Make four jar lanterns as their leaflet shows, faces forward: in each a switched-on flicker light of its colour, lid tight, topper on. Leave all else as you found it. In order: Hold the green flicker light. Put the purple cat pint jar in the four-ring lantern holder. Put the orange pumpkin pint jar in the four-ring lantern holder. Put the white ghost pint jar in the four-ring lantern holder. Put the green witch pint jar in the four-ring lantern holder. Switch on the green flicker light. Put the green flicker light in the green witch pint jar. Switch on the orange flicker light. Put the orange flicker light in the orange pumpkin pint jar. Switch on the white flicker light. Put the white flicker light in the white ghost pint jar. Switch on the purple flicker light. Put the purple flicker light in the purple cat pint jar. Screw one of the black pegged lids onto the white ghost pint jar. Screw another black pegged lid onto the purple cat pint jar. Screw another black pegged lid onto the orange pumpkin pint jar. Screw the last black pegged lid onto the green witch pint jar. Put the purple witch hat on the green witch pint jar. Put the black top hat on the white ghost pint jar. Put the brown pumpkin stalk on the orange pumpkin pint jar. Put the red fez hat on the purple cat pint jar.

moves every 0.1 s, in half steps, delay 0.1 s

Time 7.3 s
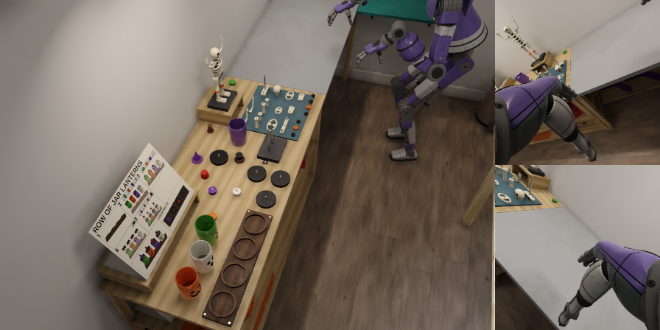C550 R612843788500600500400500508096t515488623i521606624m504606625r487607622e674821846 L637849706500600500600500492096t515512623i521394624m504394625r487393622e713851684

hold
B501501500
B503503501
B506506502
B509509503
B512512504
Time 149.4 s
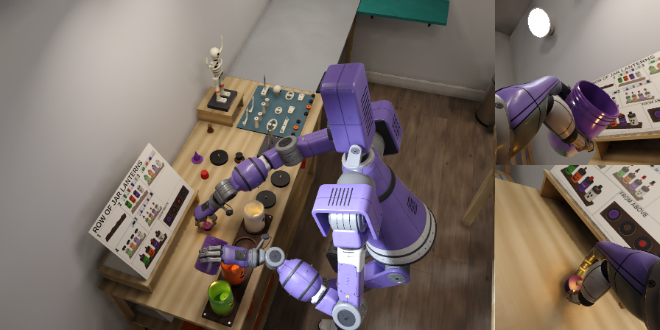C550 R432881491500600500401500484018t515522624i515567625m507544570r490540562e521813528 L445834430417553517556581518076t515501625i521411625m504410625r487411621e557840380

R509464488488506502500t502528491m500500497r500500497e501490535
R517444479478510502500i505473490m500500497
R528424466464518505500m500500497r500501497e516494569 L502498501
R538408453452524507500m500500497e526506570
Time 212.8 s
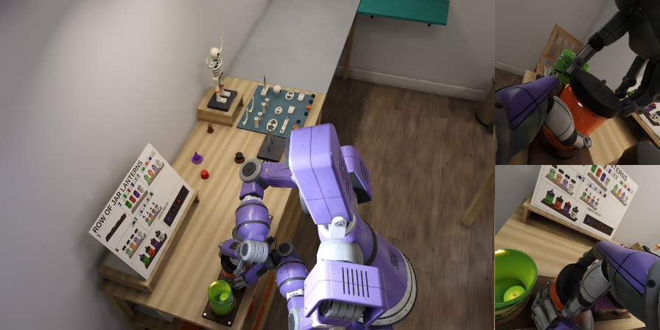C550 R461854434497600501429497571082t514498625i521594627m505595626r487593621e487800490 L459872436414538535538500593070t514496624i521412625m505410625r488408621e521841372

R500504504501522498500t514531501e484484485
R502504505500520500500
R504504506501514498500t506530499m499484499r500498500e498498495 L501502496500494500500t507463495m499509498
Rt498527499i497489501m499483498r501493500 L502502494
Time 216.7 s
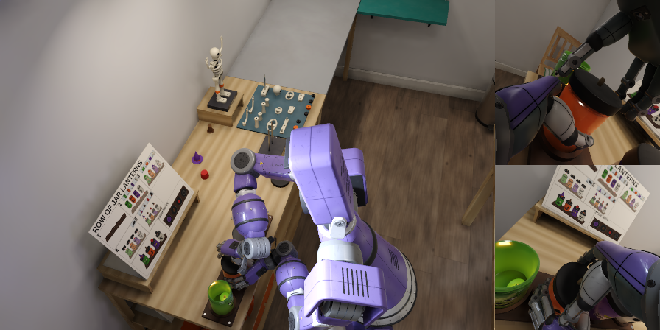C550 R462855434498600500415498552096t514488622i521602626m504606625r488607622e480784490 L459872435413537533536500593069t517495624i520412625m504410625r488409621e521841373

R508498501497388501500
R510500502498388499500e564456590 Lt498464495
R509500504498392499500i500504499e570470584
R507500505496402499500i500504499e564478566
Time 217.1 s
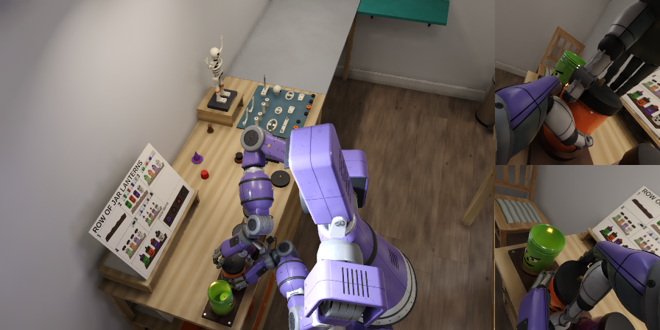C550 R463854434499600498403499476096t514488622i521604625m504606625r488607622e490774507 L459872435413537533535500594069t517495624i520412625m504410625r488409621e521841373

R502498505496420499500i500503499e544482541
R501498503497442501500
R499500502497466501500i501500500e510488508
R500498500498486499500
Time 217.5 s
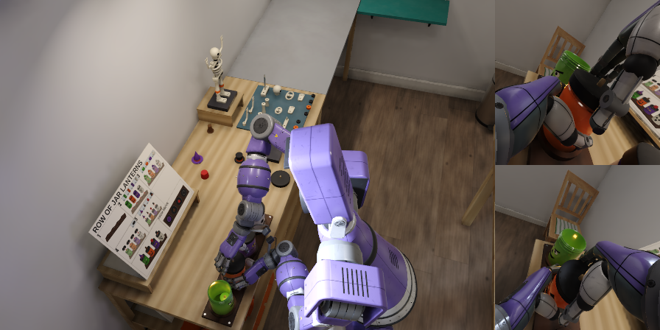C550 R464854435500600497428498431096t514487622i521607624m504606625r488607622e499769516 L459872435413537533535500594069t516495624i520412625m505410625r488409621e521841373

Ri500499501
hold
hold
R497500501
R496500500502502501500
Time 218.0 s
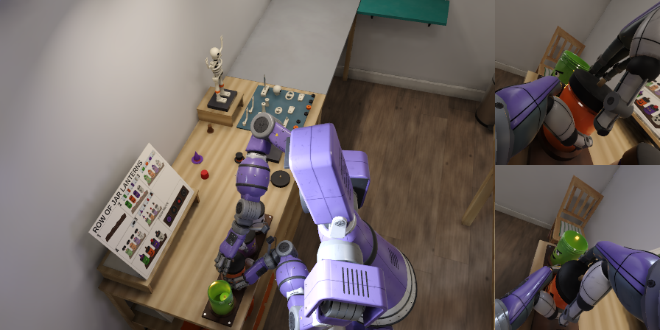C550 R464854435501600496430498428096t514487622i521605624m504606625r488607622e499768516 L459872435413537533535500593069t516495624i520412625m505410625r488409621e521840373

R491498501504500501500
R489498500506500500500t501509502i500499500m500497500r500497500
R489496500t501512502m500495500r500495500
R494498500504500501500
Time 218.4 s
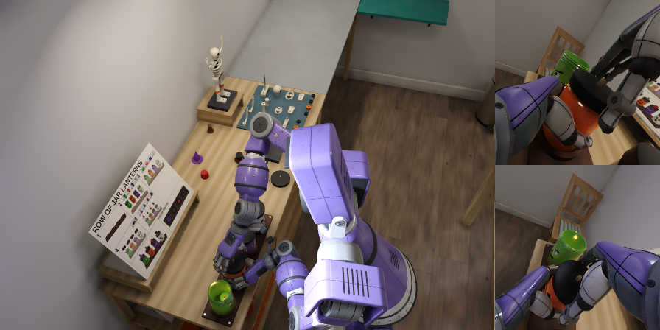C550 R463854435500600498430499428096t515490623i521603625m504606625r488606622e498767515 L459872435413537533535500593069t516495624i520412625m505410625r488409621e521840373

R496498500502500501500t500506500i500503499m500495500r500497499
Rt499500500m500495500r500497499
Rm500495500r500496500
R500500500m500495500r500494500
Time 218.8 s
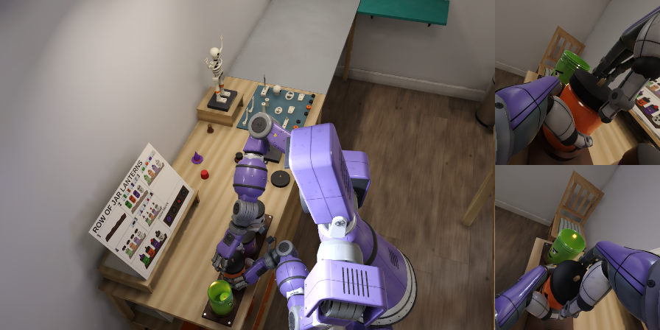C550 R462854435500600500430500429088t516497624i521602626m504600625r488601622e497767514 L459872435413537533535500594069t516495624i520412625m504410625r488409621e521840373

Rm500495500r499494500 Lt498464495i500519499
Rm500495500r499495500
Rt500508501i500498500m500499500r499500500
Rt501523501i500491502m500496500r500501500
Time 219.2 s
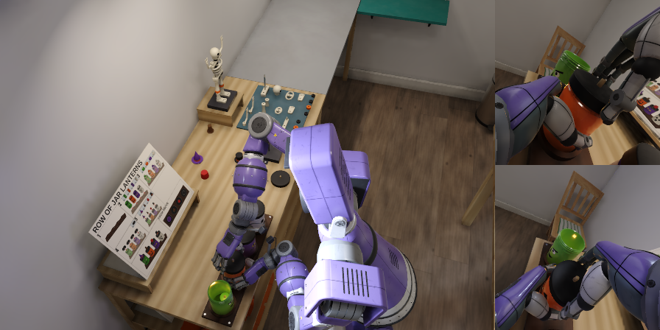C550 R462854435500600500430500428088t515495624i521602625m504594625r487593621e497767514 L459872435413537533535500593069t515495624i521412625m505410625r488409621e521840373

Rt502536499i499484503m500491500
Rt502538498i499484503m500489500
Rt503538497i499483502m500488499r500499500
hold
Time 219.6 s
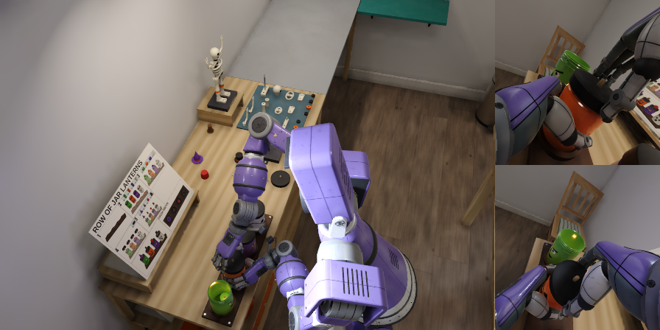C550 R462853435500600500430500428082t514499624i520598627m504594626r487594621e497766515 L459872435413537533535500594069t515495624i521412625m505410625r488409621e521840373

hold
Rm500487499
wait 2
R499502497
R499504497500504500500
R499506497500510500500
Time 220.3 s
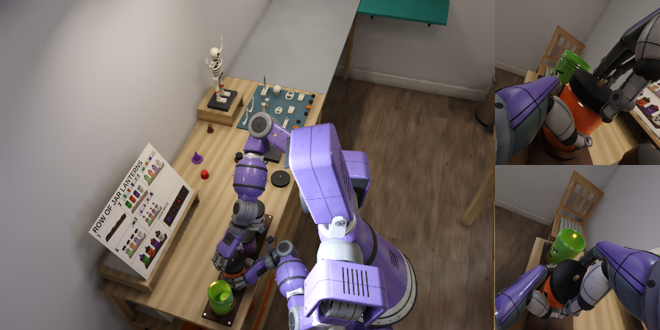C550 R462854435500600500430500428081t514500624i520598626m504595625r487593621e497766514 L459872435413537533535500594069t515495624i521412625m505410625r488409621e521840373

R501508498499516502500
R500508500499528502500
R500508500500536500500
R500508500500542500500t511536498m499486499
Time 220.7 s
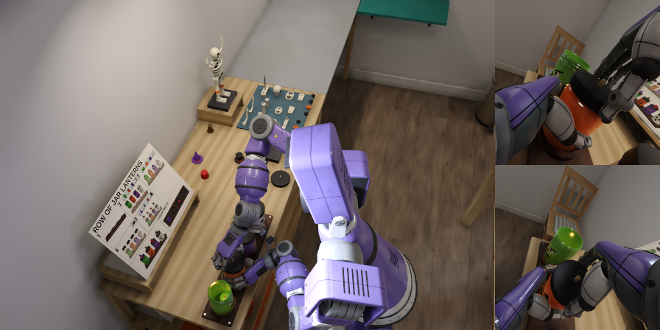C550 R462854435500600500423500436081t509500624i521597626m505595625r487593621e498770515 L459872435413537533536500593069t515495624i521412625m505410625r488408621e521840373

R501506496500544500500
R502506494497540501500t515536498m500489500
R500506494497534501500t519535498m500490500e488524487
R500506494497524501500t523535498i497485502
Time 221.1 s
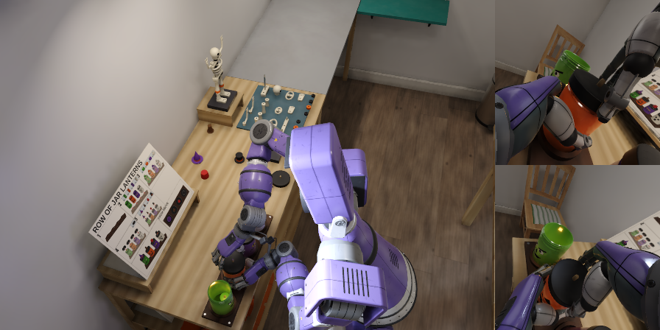C550 R462854436500600501409501459077t503502623i523596627m503592625r487593621e498776514 L459872435414537534536499593069t515495624i521412625m505410625r488408621e521840373

R504506491498514499500t512534498i499486502m501493499
hold
R502508490
Rt515531499i499485502
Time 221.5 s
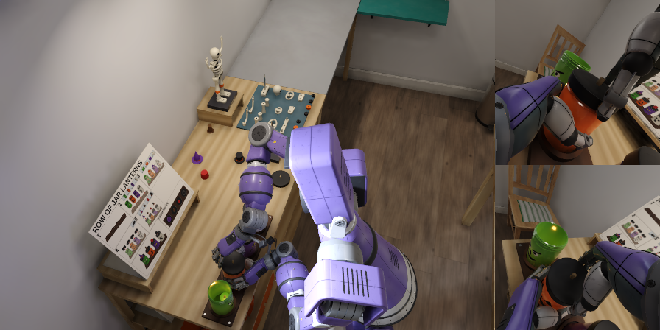C550 R462854436501600501405501468072t502505623i521596627m503589625r487593621e497777513 L459872435414537534536499593069t517495624i521411625m505410625r488408621e521841372

R503508493499502502500
hold
hold
R501508492497506501500
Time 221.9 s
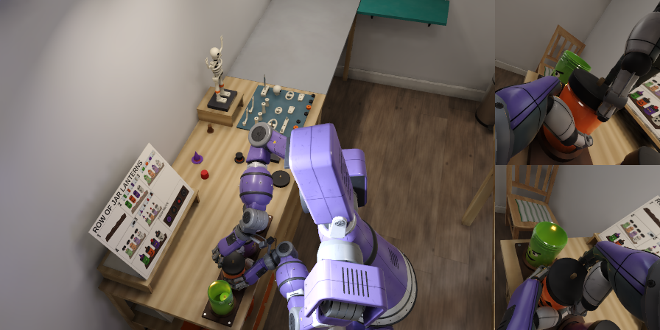C550 R462854436500600501405500469072t501506623i522596627m503589625r487593621e497777513 L459872435413537534536499593069t517495624i521411625m505410625r488408621e521841373

R501508492497512501500t517531499i498485502m500493500
R504506491498520499500
R504506491498528499500t520531499
R502508490497538501500
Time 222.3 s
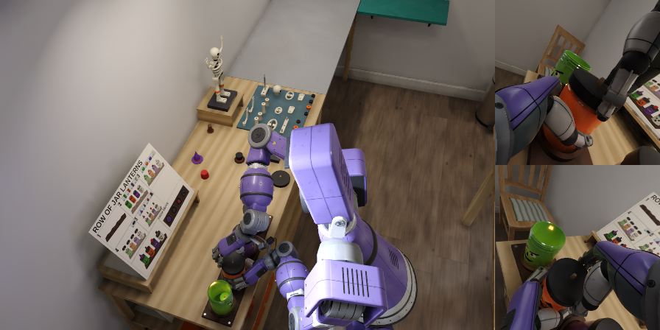C550 R462854436500600501403500474071t499506623i522595627m503589625r487593621e496779512 L459872435413537534536499593069t517495624i521411625m505410625r488408621e521841372

R502508490497544501500t516530499i499486502m501495499 Lt496465495
R503508488497544501500e472530461
R501508486497542501500t519531497i500483499m501492499r500495500e473528459
R501508486500534500500i499482499 Lt493466495i500521500
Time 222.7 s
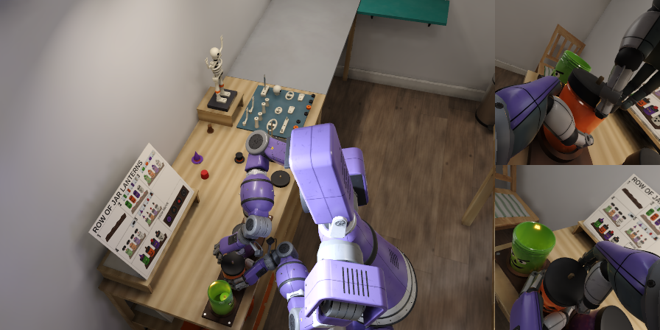C550 R462854437500600500400500503062t494513622i522594628m504585625r487593621e493783508 L459872435414537534536499593069t518494624i520411625m505409625r488408621e521841372

R501506486500524500500t522529497i499482498m500492499r500494500
R499506487497514501500t523530496i499480498m500489499r500492500
Rt524529495i498478497m500488498r500492500 Lt491466495i501522500
Rt525529495m500488498r500494500
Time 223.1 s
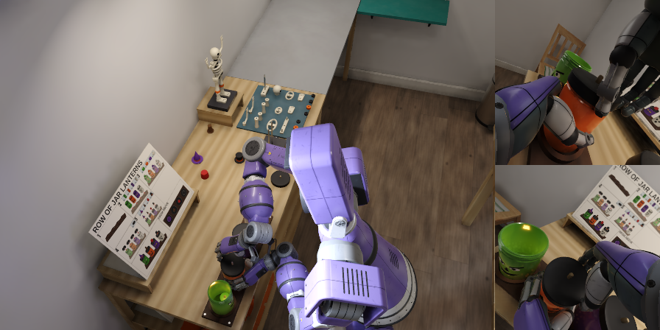C550 R462854436501600501402501520051t490519620i522589626m504581625r487585621e491786504 L459872434413537534536498593069t519494624i520410625m504409625r488409621e521841372

Rt525529496i498478498r500496500 Lt490466495r501506500
hold
Lt489466495
hold
R499502487499506502500 Lt488466495
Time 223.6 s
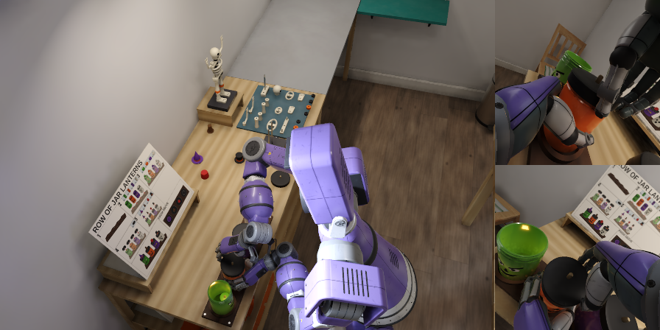C550 R462855437501600501402501521049t491520619i523588626m503579625r487578621e491786504 L459872434413536534536498593069t519494624i520410625m504409625r488409621e521841372

R500502485499512502500
R500502485497522503500
R499502487497530503500 Lt488466494i502522500m501510499
R498502484499538502500t525530495i498477497m501489498r500498500e479524460
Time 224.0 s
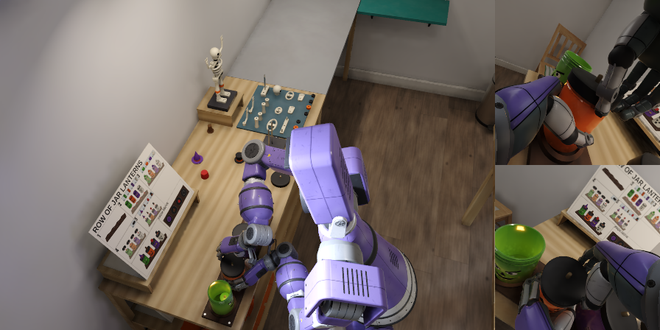C550 R462855437501600501405501531041t491524619i522586626m503575624r487578621e490788502 L459872434413536534536497593069t519494625i520409625m504409625r488409621e521841371

R497502481499542502500i499477496m501490498r500495500e478526453 Lt486466494
R495502481499542504500t524526495i499477496m501490498r500494500e482528454
R494502483499540504500t524524495i499477496m500492498r500494500e484528459
R494502483499532504500t524522496m500492499r500495500e484518464 Lt499466495i500522500m500510500r500505500
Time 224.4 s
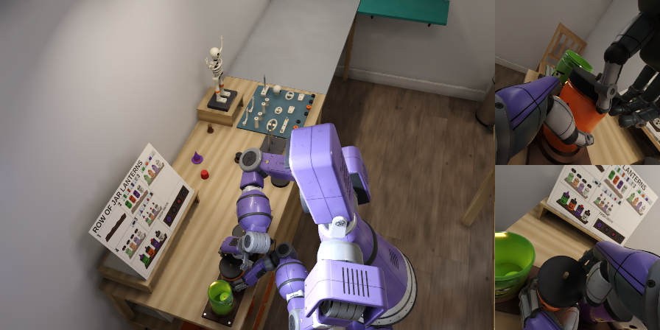C550 R463855437501600501417501556022t493536617i520579625m504566623r487573621e488792496 L459872434413536534535496594070t519494625i520408625m505410625r488410621e521841371

R492504482499522504500t523519496i500479496m500493499r500496500e485506468
R492504482499512504500t522517497i500479496m500494499r500496500e485496477
Rt520514497i500480496m500495499r500496500e485494483 Lt494467495r500505500
R496506488497502501500t518513497i500480495m500496499r500496500
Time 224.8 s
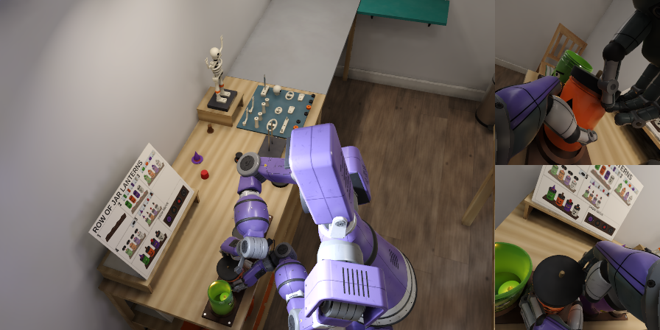C550 R462854436500600501426500567004t499547615i520573625m504559622r487567621e485793492 L458872433413537534535497594069t527492624i519406624m504410625r488411621e521840371

Rt517512497i500480495m500496499r500496500
Rt517512497i500479495
hold
hold
R496506488498504499500t517513497i499479495m501496499r500499500e491498486
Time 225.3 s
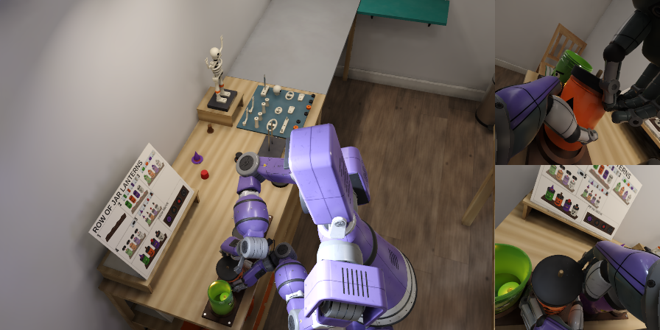C550 R462854436500600500427499568002t500548615i521573625m504557623r487562621e485793492 L458873433414537534535497594069t527491625i519406624m504409625r487411621e521841371

R496506488498508499500e488494480
R495504485498518499500e483492472
R495506485498528499500t517513496i500478494m500494498r500498500e479492466 Lt491468495r500505500
R494506487498536499500e477488461
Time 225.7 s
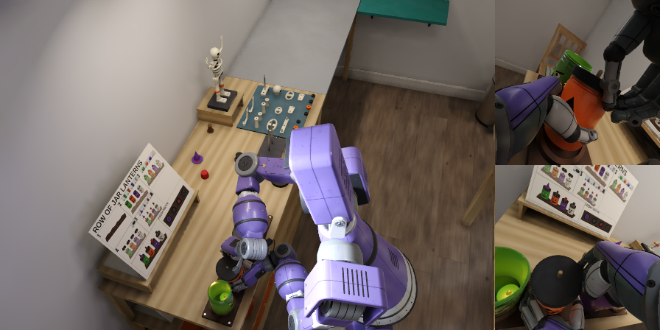C550 R462854436499600500432499573000t500550616i521572625m505557623r487562621e483791490 L458873433414538534535497594069t528491625i519405624m503409625r487411621e521841371

R494506487499540497500e476482458
R494508487499540497500t516512496i499481495m500492497r500498500e478484459
R494508487498538499500i499483495e481488462
R494508487500532500500t515511496i499484495m500490496r500498500e486494469
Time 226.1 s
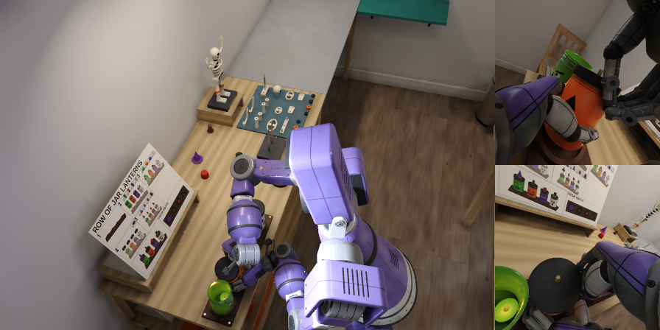C550 R462854436500600500450500587000t502553615i521565624m505558624r487560621e479787484 L458873433414538533535497594069t529491624i519405624m503409625r487412621e521841371

R494508487500524500500t515511496i499484495m500489496r500498500e489496474
R494508487t515511496r500498500e491494479
R494508487499506497500t515511496i500485495m500488495r500498500e491492484
R494508487m500487495e493494484
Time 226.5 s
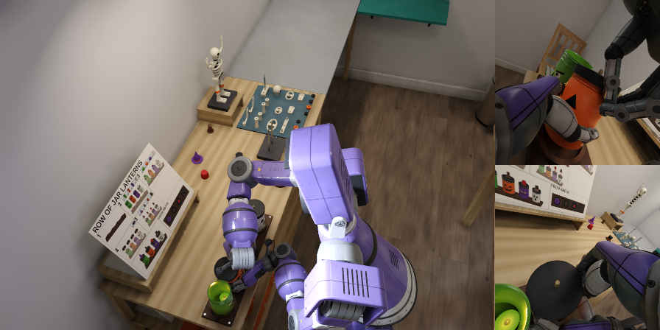C550 R462854436499600501469499595000t502556615i520561624m504559626r487557622e477785481 L458873433414538534535497594069t530490624i519404623m503409625r487412621e521841371

Rt515511496i500485495r500499500
Rt515511495i499485494m501486494r500499500
R500500500500500500500t515512495i499484494m501485494r500498500 L500500500500500500500
hold
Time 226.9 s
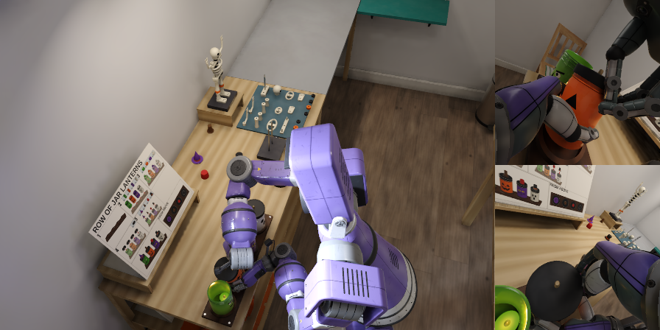C550 R462854436500600501470499595000t502556615i521561624m504560626r487555622e477784481 L458873433414538534535497594069t530490624i519404623m503409625r487412621e521841371

Rt514512494
Rt513513493r500499500 Lt491467495i501523501m501508499r501505500
hold
Rt512509495i499491496m501486494
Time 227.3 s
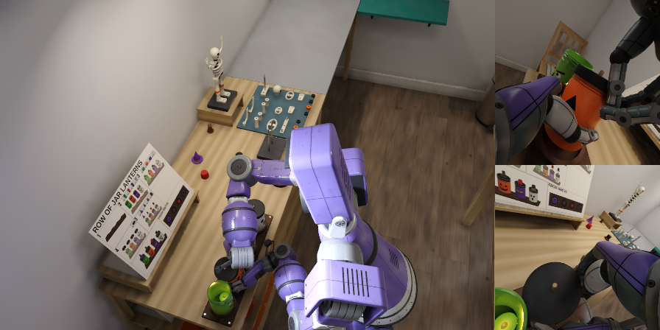C550 R462854437499600501470499595000t506556616i521556623m504560627r487554622e477784481 L458872433414537535535495593069t528492624i519406624m503411626r487413621e521841370

R500502494t511501500i499495499m501489496
R500502496t510499500i500497499e496488494
R502500501t509499501m500490496e495480496
R505498504t508495502i500501500m500492496e496480500
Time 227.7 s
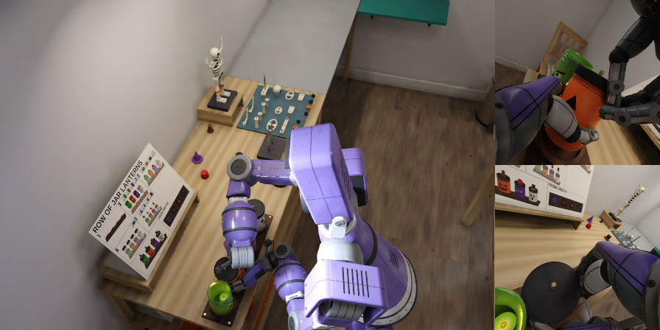C550 R463854437500600501470499595000t508555616i520554623m504559628r487553622e477783481 L458872433414537534535495594069t529492624i519406624m503411625r487413621e521841370

R508494507t507492504i500503501m500493497e498488506
R507490509t506489505i500506502m500495498e501490509 Lt493467495r500504500
R506488511t506490505i500506502
R506486511
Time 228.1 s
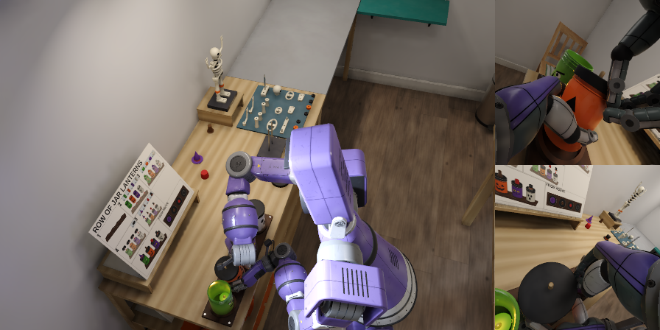C550 R464853438500600500470499595000t510551618i521556623m504557627r487553622e477779483 L458872433414537534535496593069t527493624i519407624m503411625r487413621e521841371

R506484511t502501500i500498499m500497498 Lt497466495i501520500m500507499
R506480511t503515494i500491497m500494497e499474508
R506476507500494500500t504527487i499485494m501491495e497458503 Lt499465495
R505472504500484500500t503522488m501493496e498458506
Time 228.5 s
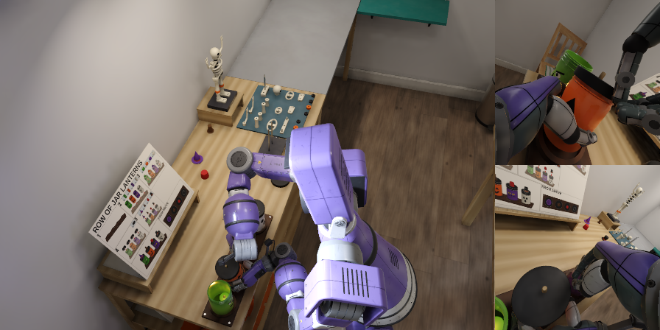C550 R465849441500600500470499595000t516547621i521557624m504552624r487553622e477776485 L458872433414537534535497593069t525494624i520408624m503411625r487413621e521841371

R503466499501470498500t501502499i500501501m500509502r499513503e502460512 Lt500465495i500519501
R501464496501456498500t499468507i501523505m499530506r499530505e504462517
R499458491498444499500t498446506i501540502m500550504r500542501e509454521 Lt501465495
R500460489498440499500t499443501i500540497m500540500r501538496e513454527
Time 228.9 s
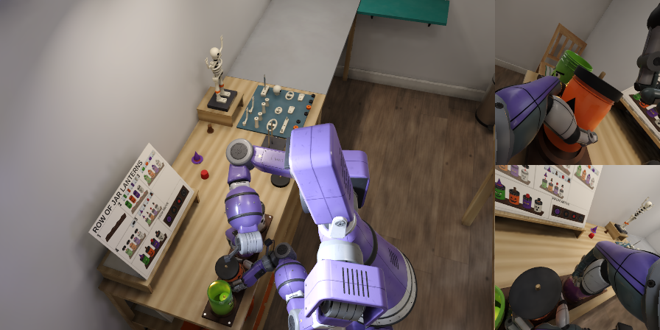C550 R466842441500600500452499588004t516545622i521565627m504562627r486568625e477767487 L458872433414537534535497594069t526494624i519408624m503411625r487413621e521841371

R497462490500446500500t500464496i500524495r501524495e514458525
R498472493500456500500m500510497e515468523
R500484496501472498500 Lt501466495
R499492497498488499500
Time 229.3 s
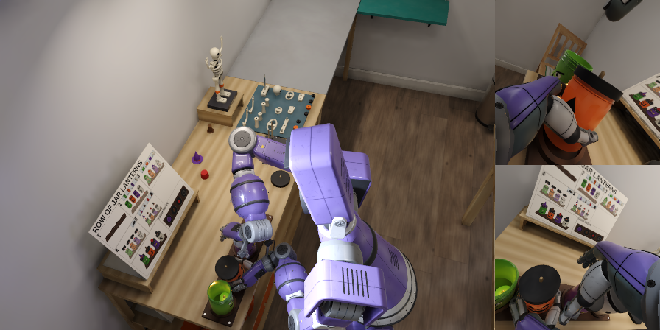C550 R466835439500600500422500563096t515488623i521603625m504603627r487606621e480759492 L458873433414537534535497594069t527494624i519408624m503411625r487413621e521841371

R498498499498496499500t501500500i500502499 Lt502465495i500520501r500504500
hold
Rt500501500
Ri500503499
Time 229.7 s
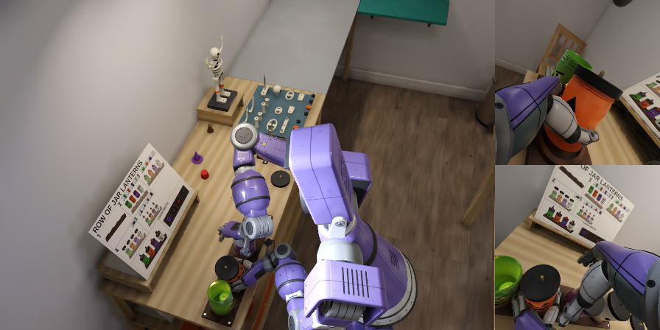C550 R465833439500600500419501558096t515487623i521603625m504606626r487607621e481758494 L458873433414538534535497594069t529493624i519407624m503411625r487414621e521841371

hold
hold
hold
hold
hold
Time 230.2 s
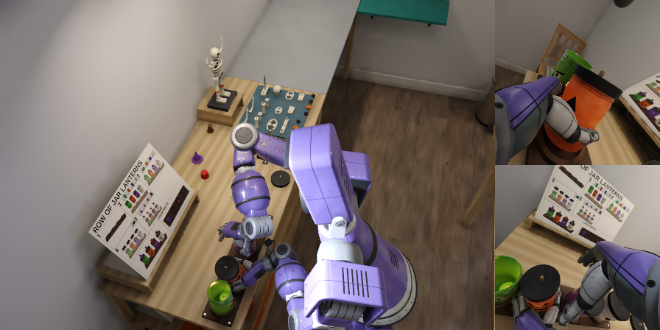C550 R465834439500600499419501558096t515488623i521604625m504606626r487607621e481758494 L458873433414537534535497594069t529493624i519407624m503411625r487414622e521841371

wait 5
Lt501466495r499504500
hold
hold
hold
hold
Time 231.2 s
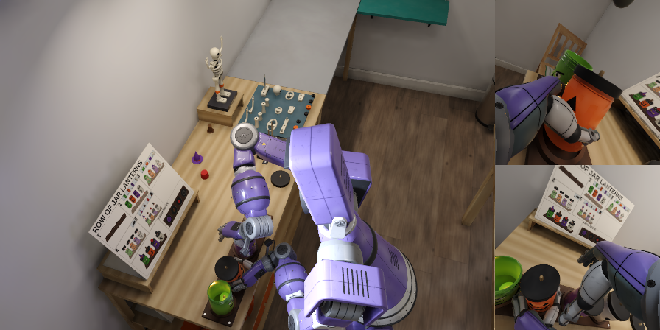C550 R465834439500600499419501558096t515488623i521604625m504606626r487607621e481758494 L458873433414537534535497594069t530493624i518407624m503411625r487414622e521841371

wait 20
Lt499465495i500520500m501506500r500504500
hold
hold
hold
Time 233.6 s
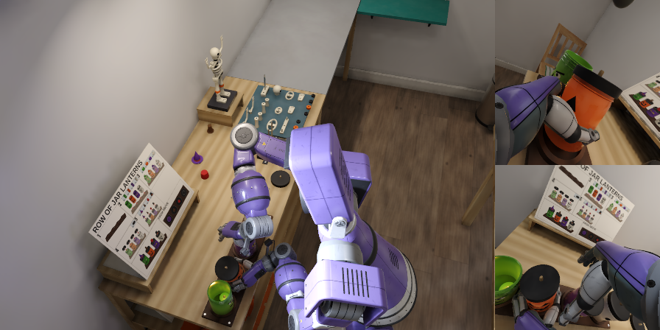C550 R465834439500600499419501558096t515488623i521604625m504606626r487607621e481758494 L458873433414537534535497594068t530493624i518408624m503411625r487414622e521841371

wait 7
L499500502499500502500
L501500503497500503500e488496504
R500502500500494500500 L501502503491500505500
R499502497500486500500 L500502504488500508500t498466495
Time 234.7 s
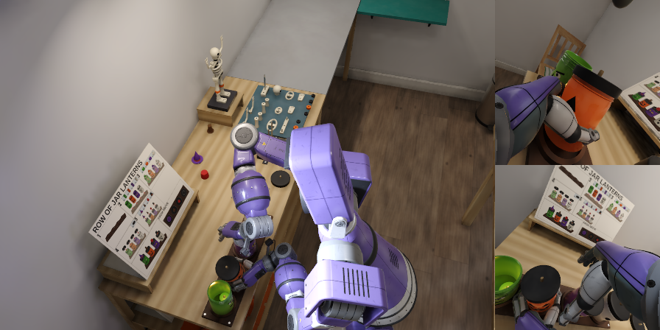C550 R465834439500600499419501558096t515488623i521604625m504606626r487607621e481758494 L458873433413537533535499594068t530493624i518408624m503411625r487414622e520841371

R499506497500472500500 L502502505486500509500
R497508497500458500500 L502504505485500511500
R495510496500446500500e524486533 L502504507485500511500
R494512493500442500500e526482538 L502504507486500509500
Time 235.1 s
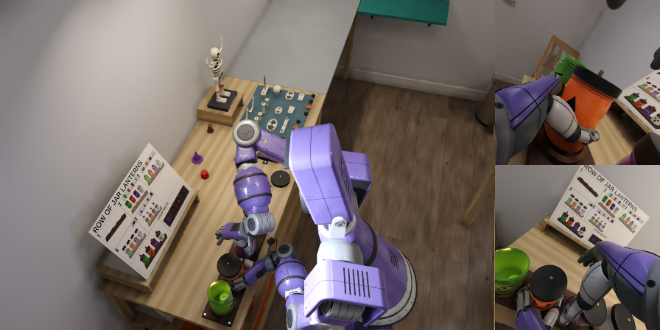C550 R465835438501600500409501542096t515488623i521604625m504606626r487607621e483758497 L458873434411534530535510593068t529493624i518408624m503411625r486414622e520840375

R494512493500438500500e531488540 L502504505487500510500
R496512494500438500500e538506550 L502504505488500508500
R495512496499438502500e543516554 L500502504491500507500
R493514495499436502500e545520554 L501502503493500506500t498474498i501514501m500505500r500502500
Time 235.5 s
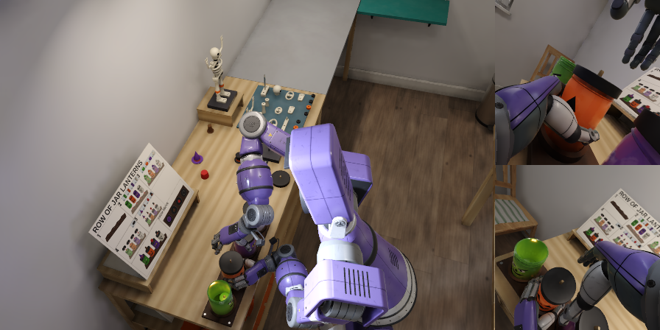C550 R464837437501600501400501494096t515488623i521604625m504606626r487607621e489756505 L459874435408530526534523591068t529493624i518408624m503411625r486414622e520839379

R493512495500438500500e544526547 Lt500491500i500505501m500502500r500501500
R494512493498438499500e537516536 L500500500497500501500t500501500i500499500m500499500r500499500
R495512496498446499500e528512526 Li500499500m500498500
R495508496497454501500e519504516 L500498500501500498500t501500500i500499500m500498500r500498500
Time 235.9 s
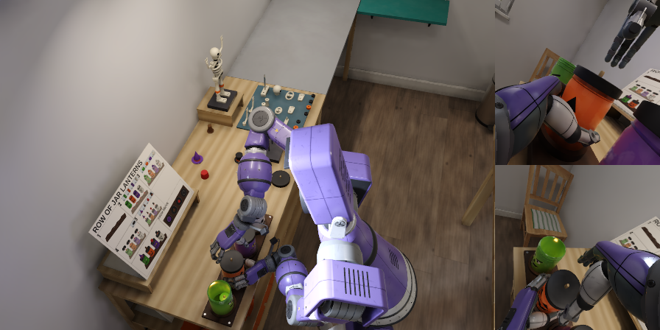C550 R463840436500600501413500451096t515488623i521604625m504606626r487607621e497760514 L459874436408529525533526591072t529496624i518406624m503411625r486414622e520838381

R497506497498468499500e512504509 L500498500503500497500t501501500i500498500m500497500r500497500
R496502499500482500500 L502498501506500496500t498506500i500496500m500494500r500492500
R498502499500492500500 L503496499513500490500t491512500i502491501m501490500r501489500
L503494497519500484500t489512500i503493501m501489500r501489500
